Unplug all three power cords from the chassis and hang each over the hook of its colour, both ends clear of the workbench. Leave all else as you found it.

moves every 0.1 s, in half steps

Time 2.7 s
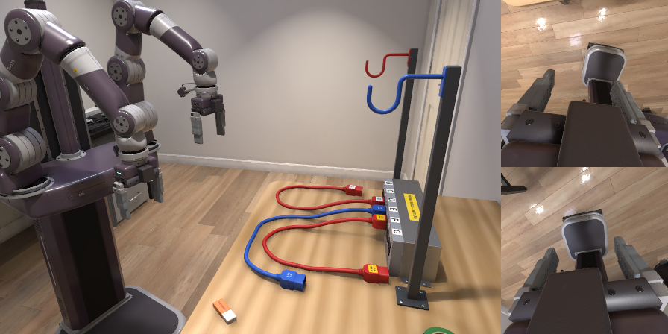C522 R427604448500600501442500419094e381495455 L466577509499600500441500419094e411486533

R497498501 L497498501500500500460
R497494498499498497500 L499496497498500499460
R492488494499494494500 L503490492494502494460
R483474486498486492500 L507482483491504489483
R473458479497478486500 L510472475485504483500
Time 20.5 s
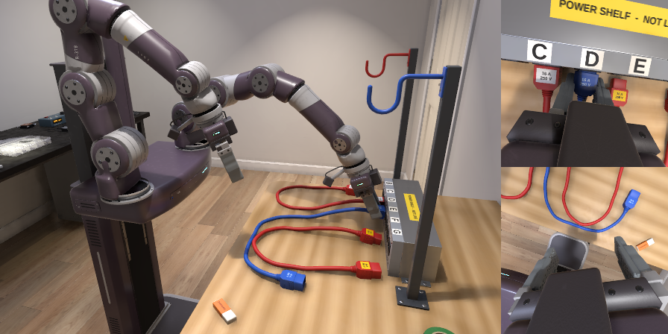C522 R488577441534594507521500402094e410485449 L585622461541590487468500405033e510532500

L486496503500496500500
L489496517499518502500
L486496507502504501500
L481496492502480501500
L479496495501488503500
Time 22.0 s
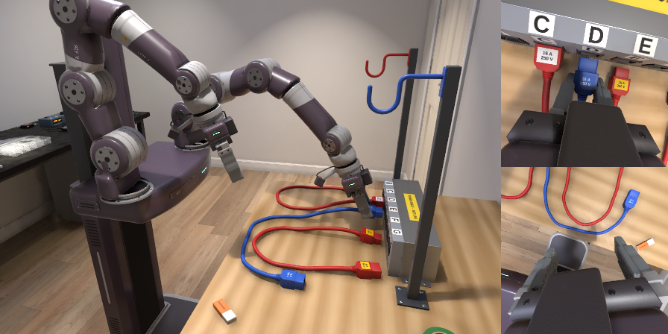C522 R488577442534594507521500402094e410485449 L579622463541591488470500405033e508528500

L496496502
hold
L499506502
L500518500
L497530501
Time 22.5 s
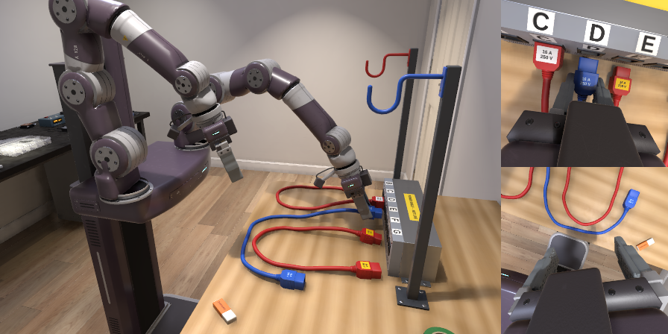C522 R487577442534594507521500402094e410485449 L579623463541591488470500405033e508529500

L497536501
L497534501
L499524502
L499514502
L499506502
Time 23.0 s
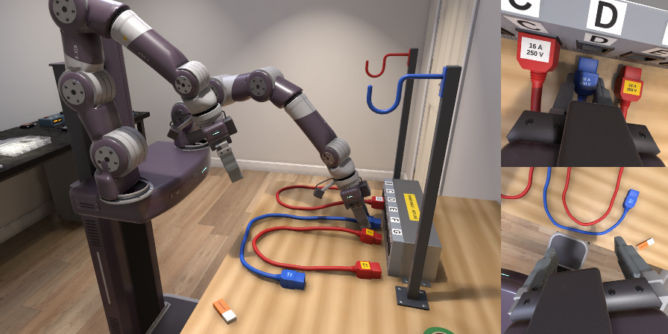C522 R487577442534594507521500402094e410485449 L578631463540591488470500405033e510534499

L497502501500500500511
hold
L500498500
hold
hold
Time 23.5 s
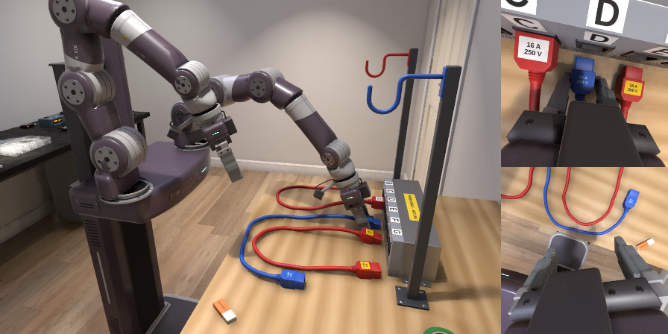C522 R487577442534594507521500402094e410485449 L578632463540591488470500405044e510534498

hold
L497486501
L496472502
L498450503
L499432509
L505422521
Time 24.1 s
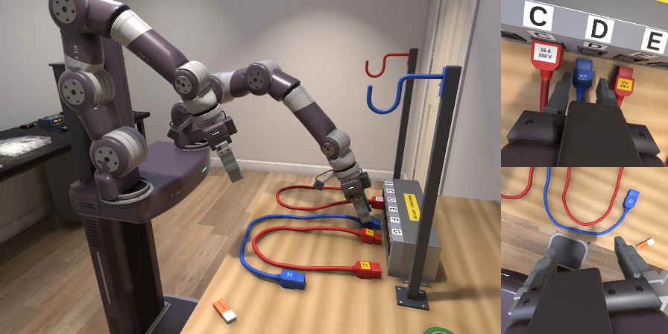C522 R487577442534594507521500402094e410485449 L578623464541591488470500405044e508528500

L513424535
L518442546
L521460548
L520480542500500500500
L513492531
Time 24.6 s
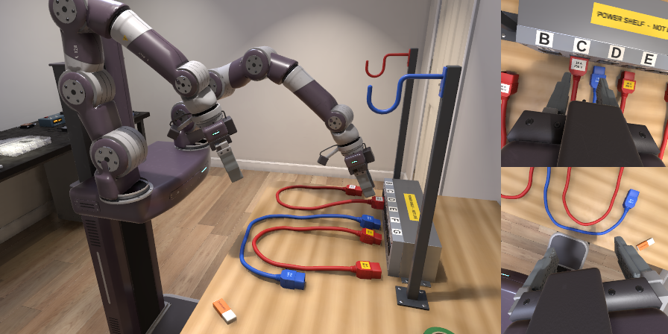C522 R487577442534594507521500402094e410485449 L583610474541591487470500405044e507520508

L506500516
hold
L499498502
hold
L499500502
L503508499
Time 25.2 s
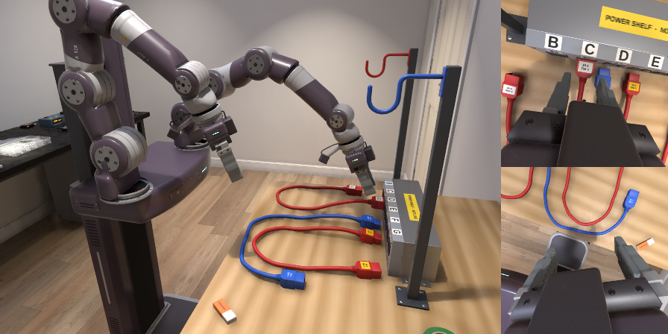C522 R487577442534594507521500402094e410485449 L584610476541591487470500405044e508520509

L508520498
L517536497
L521550495
L519544493
L512530496498500499500
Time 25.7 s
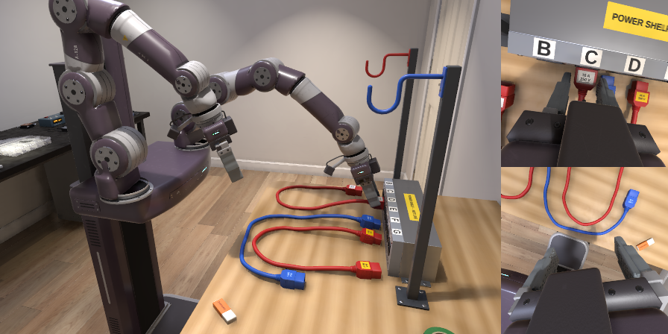C522 R488577442534594507521500402094e410485449 L588620474540591488470500405044e512529507

L506512499
hold
hold
L497498501500500500460
L499498502500500500460
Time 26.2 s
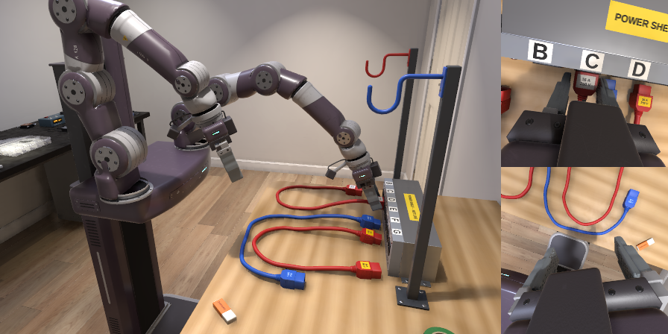C522 R487577442534594507521500402094e410485449 L589621474540591487470500405033e513531507

L499498502500500500467
hold
hold
hold
L492498494500492500500
L487496491500488500500
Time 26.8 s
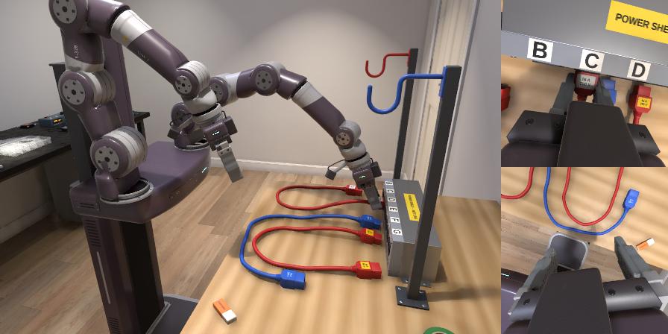C522 R488577442534594507521500402094e410485449 L589621474541590489473500404033e513531506

L489496505500504500500
L492496519500520500500
L488496507500504500500
L484496492502482501500
L486496503501496503500
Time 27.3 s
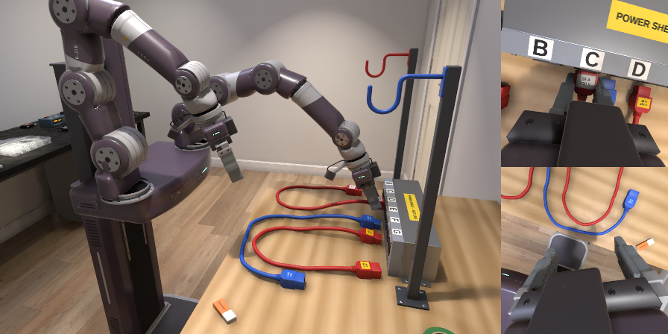C522 R488577442534594507521500402094e410485449 L589621474542590489474500404033e512530506

L492496516499518502500
L487496505500504500500
L483496493502482501500
L486496503501496503500
L490496518499518502500
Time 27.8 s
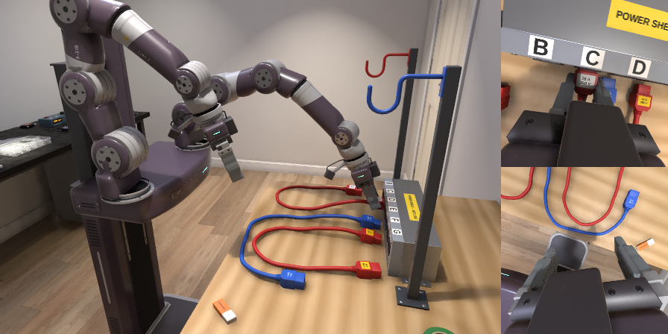C522 R488577442534594507521500402094e410485449 L588621474541590486469499405033e512529507

L486496507502504501500
L481496492502480501500
L479496495501488503500
L477496509499506502500
L472494513501510503500
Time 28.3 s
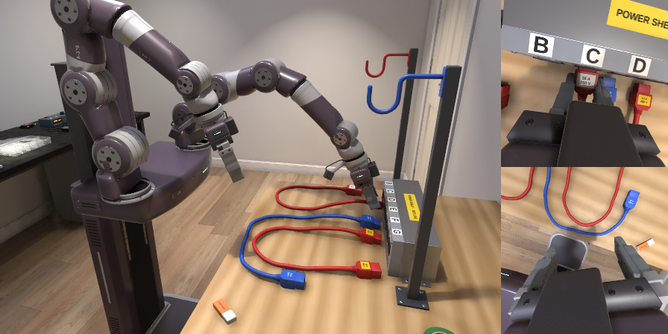C522 R488577442533594507521500402094e410485449 L588621474542590487472499404033e512528507

L465494513
L461496512
L461498512
hold
hold
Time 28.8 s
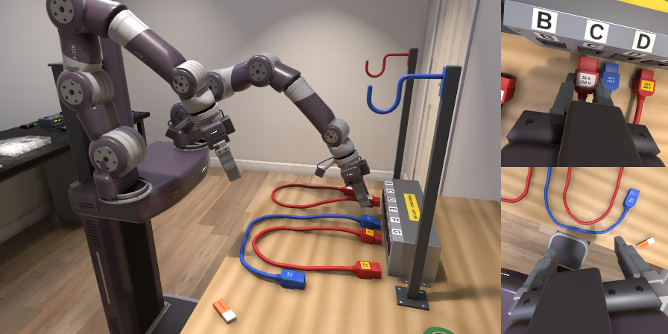C522 R487576442534594507521500402094e410485449 L582621476540591487470500405033e510525508

hold
hold
hold
hold
hold
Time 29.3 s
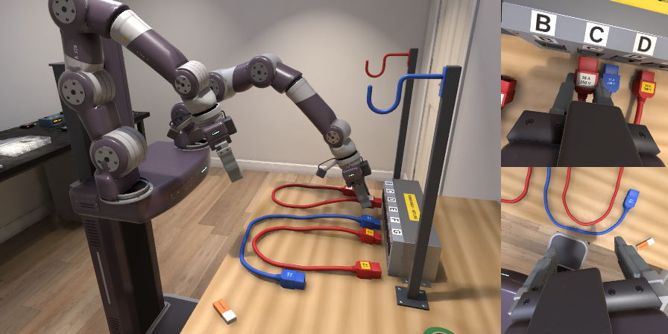C522 R487577442534594507521500402094e410485449 L582621476540591487470500405033e510525507

L497498501
hold
hold
hold
L501510510
L503524517
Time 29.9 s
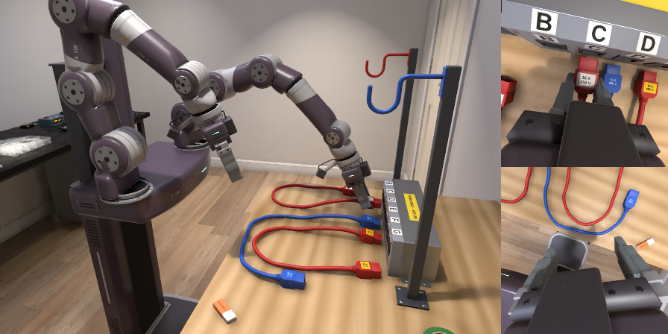C522 R487577442534594507521500402094e410485449 L583623477540591487470500405033e510526508

L503536521
L504536519
L502530516
L501520510
L501510506
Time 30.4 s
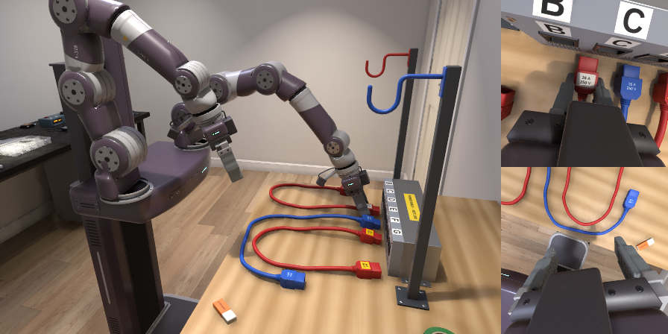C522 R487577442534594507521500402094e410485449 L584631481540591487470500405033e513531509

L499504502498500499511
hold
L499498502501500498500
hold
hold
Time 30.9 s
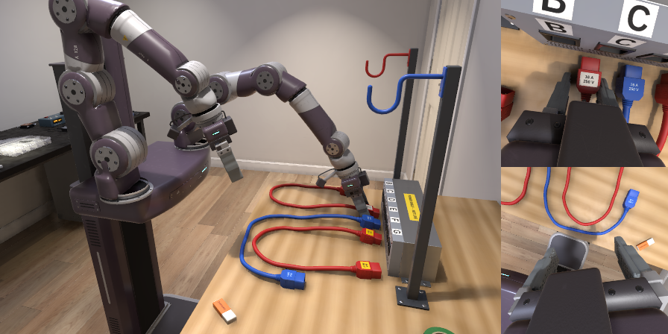C522 R487577442534594507521500402094e410485449 L584631481540591487470500405044e514531509

hold
hold
hold
L500500500
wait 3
L496484502
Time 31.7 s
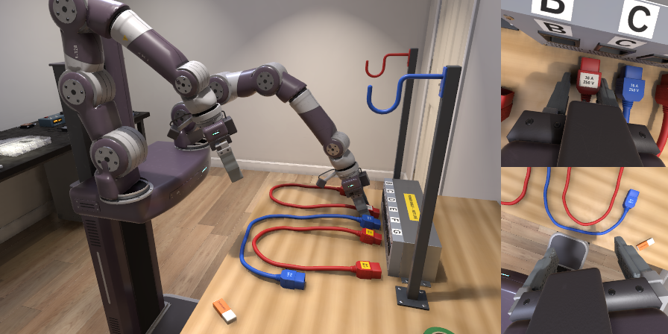C522 R487577442534594507521500402094e410485449 L584632481540591487470500405044e514532509

L491468503
L479446505501500503500
L463430509501502506492
L441426516503504509500
L421436521505504513500
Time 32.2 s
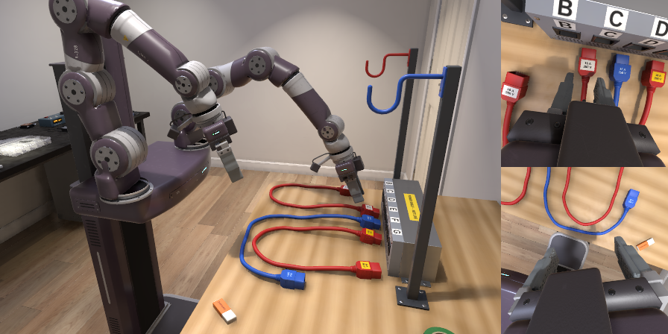C522 R487577442534594507521500402094e410485449 L577618483538592488469500405036e507519511

L401456525508506517500
L388476526510508521500
L380490528510508524500
L376496527509508526500
L375496529509508526500
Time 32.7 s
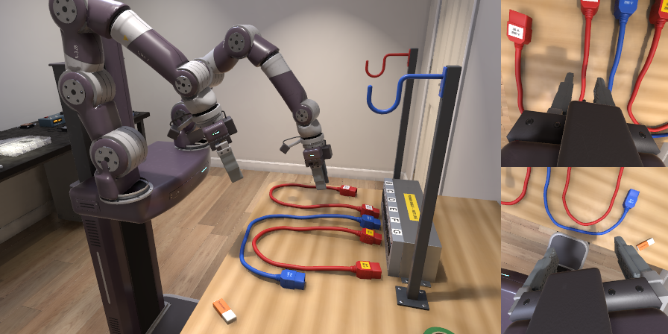C522 R487577442534594507521500402094e411485449 L549611490521597493463501407036e494504515

L377496528509508526500
L386498527509508526500
L399498524507508522500
L426498517505506518500
L452498511504504512500
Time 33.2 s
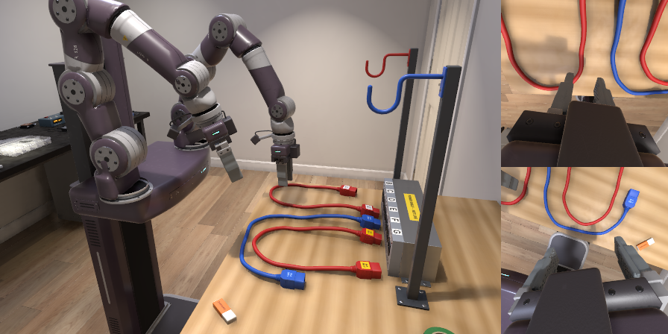C522 R487577442534594507521500402094e411485449 L524611496504600498457500410036e484498517

L475500505
L491500503
hold
hold
Re500500500 L499508502500504500500e513500495
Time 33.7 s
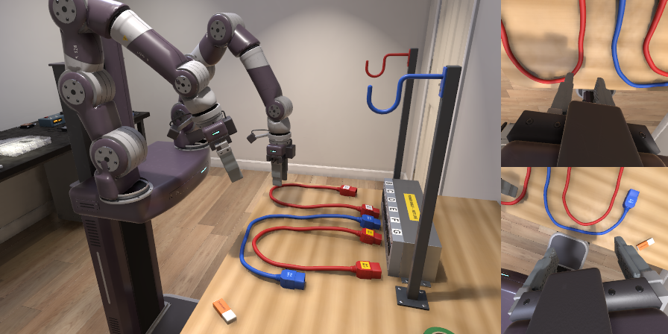C522 R487577442534594507521500402094e410485449 L519611497500600500456500410036e483497518

L499520504500508500500
L499540509500516500500
L499554512500520500500
L499562512500522500500
L499562509500518500500
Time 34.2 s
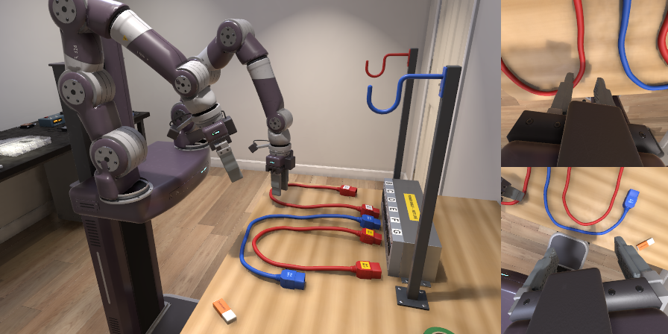C522 R487577442534594507521500402094e410485449 L520622499500600500443500418036e491503515

L498556506500512500500
L499544504500506500500
L499528502
L499516502
L498506499
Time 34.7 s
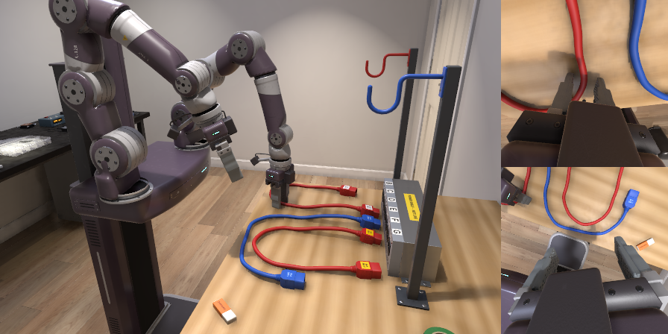C522 R487577442534594507521500402094e410485449 L520632500499600500439500421036e497510512

hold
hold
L499498502500500500464
hold
hold
